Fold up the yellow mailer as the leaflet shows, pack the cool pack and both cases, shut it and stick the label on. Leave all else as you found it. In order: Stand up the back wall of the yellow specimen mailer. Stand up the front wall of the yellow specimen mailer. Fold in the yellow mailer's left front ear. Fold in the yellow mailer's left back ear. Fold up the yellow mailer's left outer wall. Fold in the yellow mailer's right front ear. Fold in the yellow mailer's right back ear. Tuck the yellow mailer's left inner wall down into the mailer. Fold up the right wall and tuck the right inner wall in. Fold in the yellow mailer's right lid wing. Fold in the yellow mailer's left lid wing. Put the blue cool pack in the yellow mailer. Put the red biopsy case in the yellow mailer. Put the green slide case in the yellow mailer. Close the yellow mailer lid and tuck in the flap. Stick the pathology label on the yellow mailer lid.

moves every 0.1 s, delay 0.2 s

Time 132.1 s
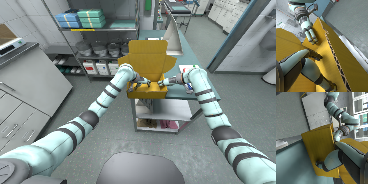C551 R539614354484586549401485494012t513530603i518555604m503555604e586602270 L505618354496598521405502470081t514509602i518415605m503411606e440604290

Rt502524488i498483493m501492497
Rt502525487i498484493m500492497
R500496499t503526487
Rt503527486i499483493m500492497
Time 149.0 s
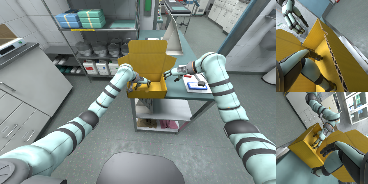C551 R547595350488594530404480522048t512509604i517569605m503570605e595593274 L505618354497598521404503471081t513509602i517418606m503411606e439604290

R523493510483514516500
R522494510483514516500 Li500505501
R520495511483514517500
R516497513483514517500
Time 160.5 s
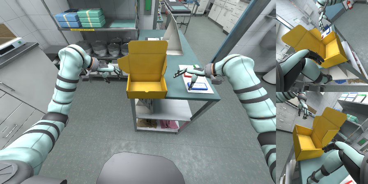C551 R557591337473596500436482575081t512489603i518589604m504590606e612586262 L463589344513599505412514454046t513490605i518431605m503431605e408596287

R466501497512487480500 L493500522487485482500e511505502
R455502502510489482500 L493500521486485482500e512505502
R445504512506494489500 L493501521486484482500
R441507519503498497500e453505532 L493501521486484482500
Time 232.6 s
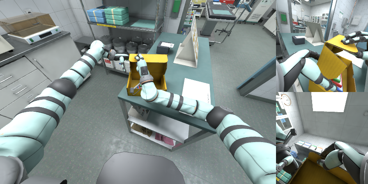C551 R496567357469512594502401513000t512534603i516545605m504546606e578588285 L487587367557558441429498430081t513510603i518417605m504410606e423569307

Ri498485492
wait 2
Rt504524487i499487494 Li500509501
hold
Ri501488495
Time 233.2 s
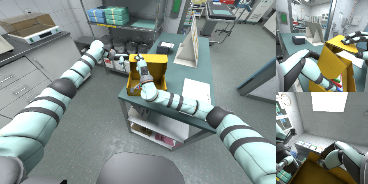C551 R496567357469512594502401513000t512534603i516544605m503546606e578588285 L487587367557558441429498430081t513510603i517417606m504410606e423569307

Ri502490496
Ri501488495 Li501509502
Ri498485493
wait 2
Li502509501
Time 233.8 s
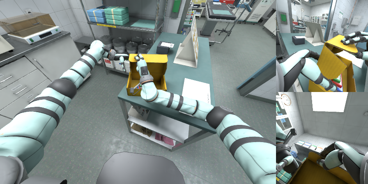C551 R496567357469512594502401513000t513534603i519544605m504546606e578588285 L487587367557558441429498430081t513510603i517417606m504410606e423569307

Rt503523488i497485492m501486492 Li502508501
R500505501499497500500t501511495i498493497m500493497 L501499495500498500500
R500511500499492499500t500499500i501500500m501500500 L502499493500493500500
R501514500499492500500i502501500m501500500 L502499492500493500500
R500513499498496500500t501499500i501502500m501499499 L501499493
R499512498496499500500t500499500m500498499 L500499495
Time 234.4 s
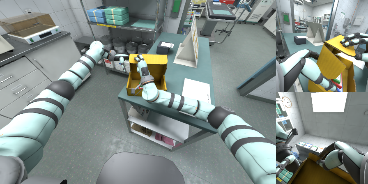C551 R496569357464512592501401513001t512533603i519545605m503549607e580588284 L488587366560558444433498426081t513510603i518417606m504410606e419571306

R499511498495500500500t500498500i500501500m501497498 L501500495i502510502
R498511497493500500500t500491500i500508499m501502497 L501500494
R498512496492499500500t500483500i499515498m500505495 L501500493
R498511494491499501500t501476500i498522498m500509495 L501501492
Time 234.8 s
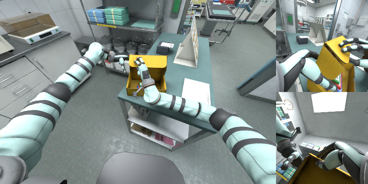C551 R496574356461514591501401516012t513529603i520549606m503559609e581589283 L488587365561558446435498424081t513510603i517416605m504410606e416573305

R499511492490500501500t500480500i498518500m499509495e502503498 L501501491
R499511489489500500500t500491500i498510500m499506497 L501502490
R500512486487500500500i499502501 L501503490i501511502
R500512485485500501500t500502501m498499502 L502503490i500511502
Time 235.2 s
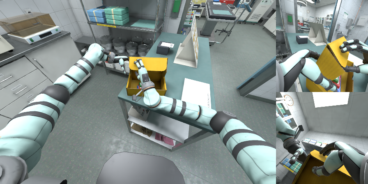C551 R496578352460524589502404527051t513508604i519570604m505573603e582591281 L488587363562558446435498424081t513510603i518415605m504410606e415574303

R500513485485500501500m498495503 L502504490
R500515486485500501500m497492503 L502505491
R500517488484500501500m497488503e500505495 L502506491i500511502m499500500
R500518491483500501500m497487503e500504497 L501506492
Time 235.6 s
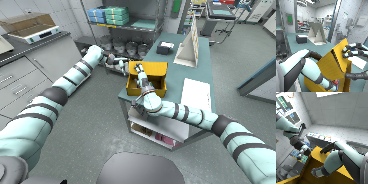C551 R495583345460540583503411545058t513506604i518572605m505582602e583595279 L487588360562558447435499424081t513510603i518415605m504410605e412576302

R500516493484500501500m497489503e498504497 L501506494m500503500
R499510494488500501500m497495503 L501504495
Rm498500502 Lm500506501
Rm498503502 Li499502500
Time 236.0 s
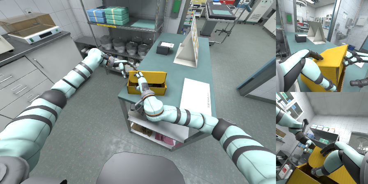C551 R495591339459556572504422563050t513507605i518572605m504567604e583598276 L487591358562558446435499424081t513510603i519421607m503406604e411578300

Rm499506502 Li499500500m500506501
R501499500m499508502 Li499499500
R501499500499500500500m499509501 Li499499500m499507501
Rm500511501 Li499499500m499507502
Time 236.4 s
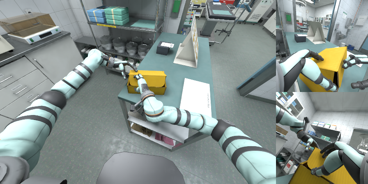C551 R494592338459559570505425566048t513507605i518572605m502564605e583598276 L487591357561558446435499424081t513510603i518424607m504408604e410578300

Rm500511501 Li499498500
Rm500512501 Li500498499m499508502
Rm500512500 Li500498499
Li500498499m499509502
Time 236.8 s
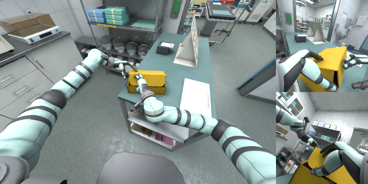C551 R494592338459560569505426567050t513507605i518572605m503568605e583598276 L487591357562558446435499424081t513510603i517422607m504408605e410578300

Rm500511500 Li500498500
Li500496500m498510502
Rm500510501 Li500492499m498511502
Li500493498m497511502
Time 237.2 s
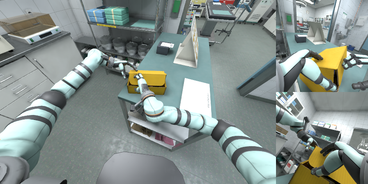C551 R494592338459560569505426567052t513507605i518572605m503572605e583598276 L487591357562558447435500424081t513510603i517420606m505408605e410578300

Rm500509501 Li500495498m497512502
hold
Lm497513502
hold
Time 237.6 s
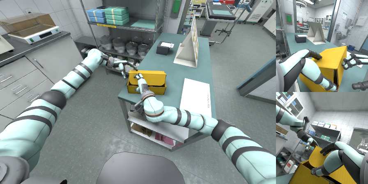C551 R494592338459560569505426567052t513507605i518572605m504572605e583598276 L487591357562558447435500424081t513510603i517412604m504408605e410578300

hold
Rm500509502 Lm497514502
hold
hold
Lm497515501
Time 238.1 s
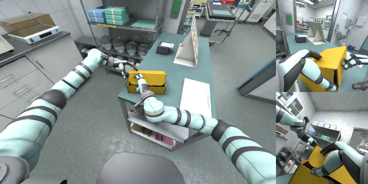C551 R494592338459560569505426567052t513507605i518572605m504572605e583598276 L487591357562558447435500424081t512510603i517411604m504408605e410578300

hold
hold
Lm497515502
L500502497
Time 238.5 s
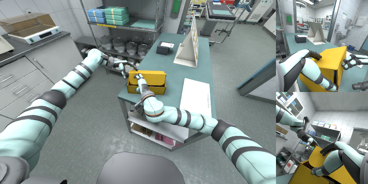C551 R494592338459560569505426567052t513507605i518572605m504572606e582598275 L487591357562558447435500424081t512510603i517411604m504409605e410578300

Rm499509500 Lm497515502
hold
Lm498516502
hold
hold
hold
hold
hold
Lm498517501
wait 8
Rm499510501
Lm497517502
hold
Lm498518502
hold
hold
hold
hold
hold
Rm499510500 Lm498518501
hold
hold
hold
hold
hold
Lm498519501
Rm500509501
hold
hold
hold
hold
hold
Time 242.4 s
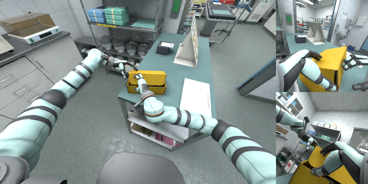C551 R494592338459560569505426567052t513507605i518572605m504572605e582598275 L487591357562558447435500424081t512510603i517411604m503411605e410578300

hold
hold
Lm498519500
hold
Rm499510501
hold
Lm498517501
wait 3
Lm497516501
hold
Rm498510502
hold
hold
Lm498516502
Rm499510500
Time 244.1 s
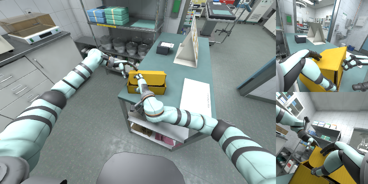C551 R494592338459560569505426567052t513507605i518572605m503572606e582598275 L488590357562558447435500424081t512510603i517411604m503411605e410578300

Lm498515502
hold
Rm500510500
hold
Rm500510500
hold
hold
Lm497514501
hold
hold
Rm500509500
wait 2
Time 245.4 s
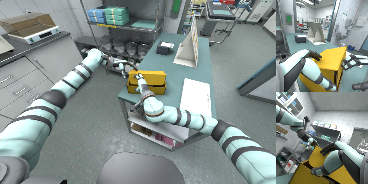C551 R494592338459560569505426567052t513507605i518572605m503572605e583598275 L487590357562558447435500424081t512510603i517411604m503411605e410578300

hold
Lm497513501
hold
hold
Rm499509500
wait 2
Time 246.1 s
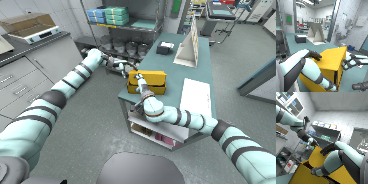C551 R494592338459560569505426567052t513507605i518572605m504572605e583598275 L487590357562558447435500424081t512510603i517411604m503411605e410578300

Lm497513501
Rm499509501
hold
Lm497512501
hold
hold
hold
hold
hold
Rm499508502
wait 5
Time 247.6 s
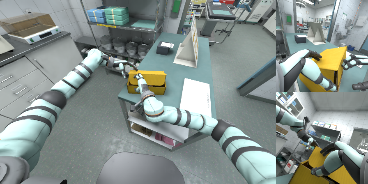C551 R494592338459560569505426567052t513507605i518572605m503571606e583598276 L487591357562558447435500424081t512510603i517411604m503411605e410578300

hold
Rm500510500
hold
Lm497512501
hold
Lm497511501
Rm499510500
hold
hold
hold
Rm499509501
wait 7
R501490501494501501500t500501500i500498500m500503501 Lm498511502
R501481501489502501500t500503500i500497500m500500501
R501478504488501501500t501518498i500488499m500494499
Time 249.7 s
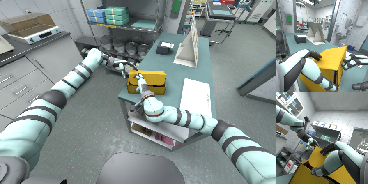C551 R494592338459560569505427568052t513507605i518572605m504573605e583598276 L487590357562558447435500424081t512510603i517411604m503410605e410578300

R501479509490500501500t502534491i499478496m500489498e495486514
R502487512t504541485i499473493m500483496 L500498502500500503500
R502497513t499487501i500509501m500502501 L500495507501500506500m498503500
R502504512501500500500 L500500520501500509500m498500500
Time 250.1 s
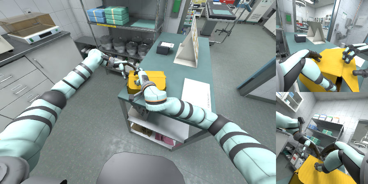C551 R495584340459570559507438578016t514530601i517555603m504563604e579595279 L488591357561558446434499424081t512510603i517411604m503417607e410578299

R502508509502500500500i501518503 L500507532502500511500m499498499
R501508507t499481502 L501513535504501513500m501493499
R501505506t499489500 L502518530504500513500m502492499
R501503504t499492500 L502520516503500510500
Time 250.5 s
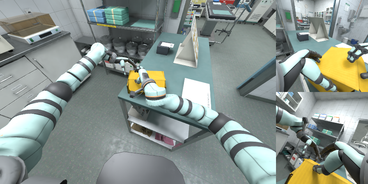C551 R495586345459569560507437578041t513513604i517567605m504568605e580593281 L487593368553567448435492425081t513510603i517411604m501418606e418572305

R501501503t499496500 L502518503502500506500
R500501502t498499500 L501512496502500503500
R500501503t498502500 L500506494
R500502504t498504500 L500502496
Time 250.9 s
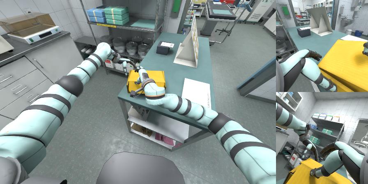C551 R495588347459569560507437578052t514504604i518568605m504568605e580593280 L487602374544574449435487425081t513510603i517411604m503411606e430567309

R501502504t498504500
R501502504t498506500 L501499498
R501501504t498507500e502495503 Li501503501
Rt498508500 Li501504502
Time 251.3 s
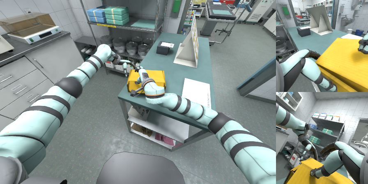C551 R496589349459569559507437578052t513504604i518568605m504568605e580593281 L487603373543575450436487424081t512510603i517408603m503411606e429569309

R501500501t497510500 Li501505502
Rt497511500 Li501507502
Rt497512500
Rt497512500 Li501508503m501501500
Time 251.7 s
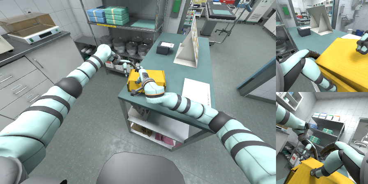C551 R496589350459569559507438578051t513505604i518568605m504568605e581592281 L487603373544575451436487424081t512510603i517407602m503410605e429569309

Rt497512500 Li501509503
Rt497512499 Li501512504
Rt497512499 Li501514504
Rt497513499 Li501515504
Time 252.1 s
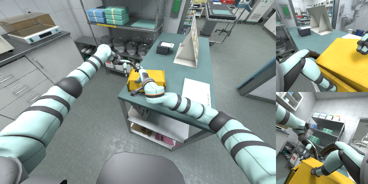C551 R496589350459570559507438578048t513507605i518568605m504568605e580592281 L487603373544575451436487424081t512511603i517407602m504409605e429569309

Li501517504m500502499
Li501518505m500502500
Rt497513498
hold
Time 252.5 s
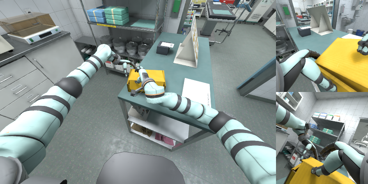C551 R496589349459570559507438578047t513509605i518568605m504568605e580592281 L487603374544575451436487424081t512511603i517409603m504411605e429569309

Rt496513498
hold
Li502517504
hold
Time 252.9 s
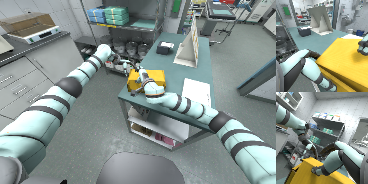C551 R496589349459570559507438578045t513511604i518568605m504568605e580592281 L487603374544575451437487424081t512510603i517409603m504411605e429569309

hold
Lm500499500
hold
Rt495511499
hold
hold
hold
hold
hold
hold
hold
Rt495511499 Li502517504
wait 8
Rt495511498
hold
hold
hold
R500494495t494509499i500502500m500502500
R500488490
R500484494498501500500t496507499m500502500
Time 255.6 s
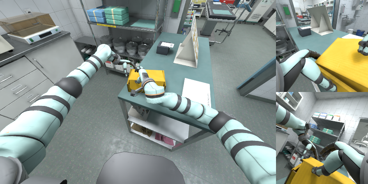C551 R495589349459570559507438578045t512510604i518568605m504568605e580592281 L487603374544575451437487424081t512510603i518410604m504410605e429569309

R500483500495501500500t498504500
R499484503495501500500t499502500 Li500510502
R500487503496501500500t500501500
R500492501t502500500
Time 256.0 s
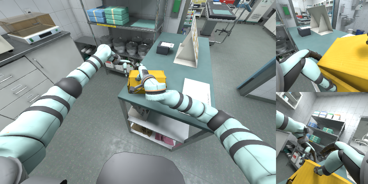C551 R495583347459572556508442581043t508514604i518570605m504570605e579591282 L487604373544575451436487424081t512510603i519418606m504410605e429569308

Rt502499500 Li499507501
Rt503498500
Rt503498500
Rt503498501 Li499504500
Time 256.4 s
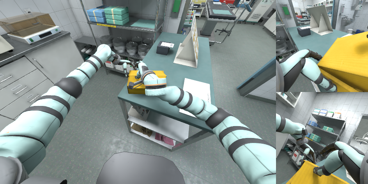C551 R495581348460574554508444583045t510512604i518570605m504570605e577589284 L487603373544575451436487424081t513510603i518420607m504410605e429569308

Rt502498501
Rt502498500
hold
Rt501499500
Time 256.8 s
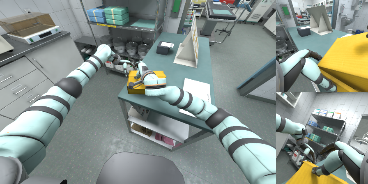C551 R495581348460574554508444583048t513510605i518570605m504570605e577589284 L487604373543575450436487424081t513510603i518421606m504410605e429569308

hold
Rt500499500
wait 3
Rt499499500
Li500503501
hold
hold
Rt499500500 Li500502500
hold
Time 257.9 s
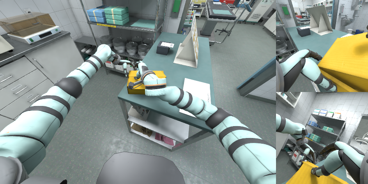C551 R495581348460574554508444582049t513508604i518570605m504570605e577589284 L487604373543575450436487424081t513510603i517422607m504410605e429569308

Li500501500
hold
Li500501500
Rt498500500 Li500501500
hold
hold
Li500501500
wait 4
Li500502501
hold
Rt499501500
Li500501500
hold
Li500500499
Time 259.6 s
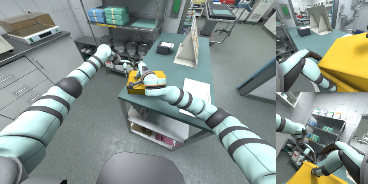C551 R495581348460574554508444583049t513508604i518570605m504570605e577589284 L487604373543575450436487424081t513510603i517421607m504410605e429569308

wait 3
Li500501501
hold
Li500502501
hold
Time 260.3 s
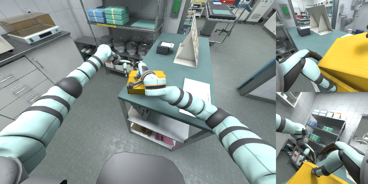C551 R495581348460574554508444583049t513508604i518570605m504570605e577589284 L487604373543575450436487425081t513510603i517420606m504410605e429569308

hold
hold
Li500501500
hold
Li501500500
Rt500501500
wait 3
Li499500500
hold
hold
Li500499500
Rt499501500 Li501493499
Li501492498
Li501493498
hold
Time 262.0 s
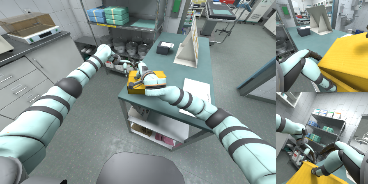C551 R495581348460574554508444582049t513508604i518570605m504570605e577589284 L487604373543575450436487425081t513510603i517418606m504410605e429569308

hold
hold
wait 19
R500501492499497500500t499498500i500503500m500503500e508497500
R499504485498494500500t499494500i500506500m500506500
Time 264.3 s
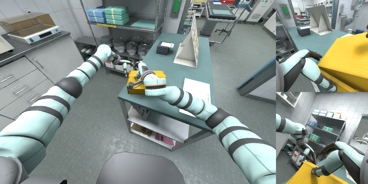C551 R495581348460574554508444583049t513508604i518570605m504570605e577589284 L487604373543575450436487425081t512510603i518411604m504410605e429569309

R500507483498495501500t499492500i500506500
R500510483t500493500
R500512488499500500500t500495500
R499512493
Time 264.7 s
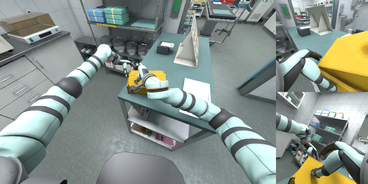C551 R495583343456575550504446584058t512504605i518575605m503575605e580590282 L487604373543575450436487425081t512510603i518411604m504410605e429569308

R500510499502500500500
R500507503504499500500
R501505505506500500500t501501500
R501503504508500500500t501502500
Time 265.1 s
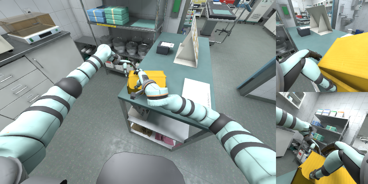C551 R495588340456575550504446584064t512499605i518576605m503576605e581594280 L487604373543575450436487425081t512510603i518411604m504410605e429569308

R501500505509500500500t500503500
R500497506508500499500e502496502
R500494506505500499500t499503500
R501493508503500500500
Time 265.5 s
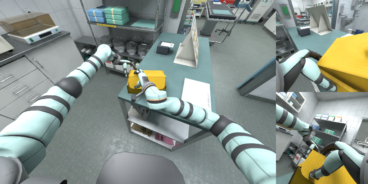C551 R495590343456569558503437578064t514500604i518576605m503576605e582595278 L487603373543575450436487425081t512510603i518411604m504410605e429569309

R501495509t499503500
R501496509t499503500
R501498509t498503500 Li499502501
R501500508t498503500
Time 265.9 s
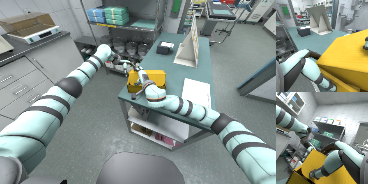C551 R495588347457566561503433574063t514500604i518576605m503576605e582593280 L487604373543575450436487425081t512510603i518410604m504410605e429569309

Rt498504500
Li500503501
R500499499 Li500503501
hold
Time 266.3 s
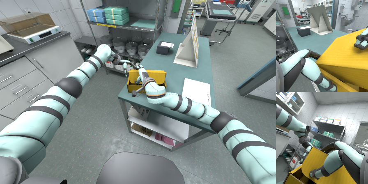C551 R495588350457566561503433574062t514501604i518576605m503576605e582592281 L487603373543575450436487424081t512510603i517409604m504410605e429569308

Rt498503500 Li500503501
Rt497503500 Li500504501
hold
Rt497502500
Li501504501
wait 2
Li500505501
Li500507502
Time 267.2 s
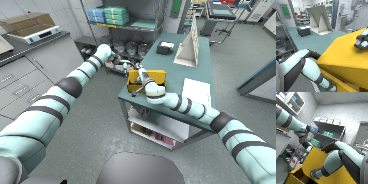C551 R495588350457566561503433574061t513503604i518576605m503576605e582592281 L487604373543575450436487424081t512510603i518410603m504410605e429569308

Li500508502
Li500509502
Li500510502
Li500510503
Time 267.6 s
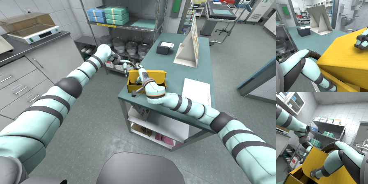C551 R495588350457566561503433574061t512502604i518576605m503576605e582592280 L487604373543575450436487424081t512510603i518413604m504410605e429569308

Li500510503
Rt499501501 Li500510502
Rt499502501
Li501508501
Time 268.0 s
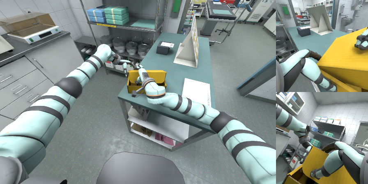C551 R495588350457566561503433574061t512502604i518576605m503576605e582592281 L487603373544575450436487424081t512510603i517417606m504410605e429569308

hold
hold
Rt500503500
hold
